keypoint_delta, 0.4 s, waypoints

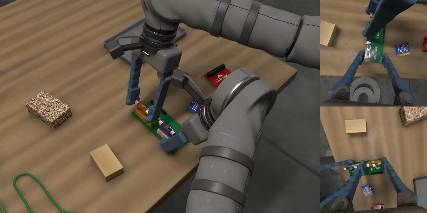R -32 599 536, -19 97 -17, -67 0 74, 50. L 49 631 479, -33 86 38, 76 0 65, 59. Camera 651, 1 75 67, 100 -1 0

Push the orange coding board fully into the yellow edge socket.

R501501502509500488490502512 L499501499493499495508500510
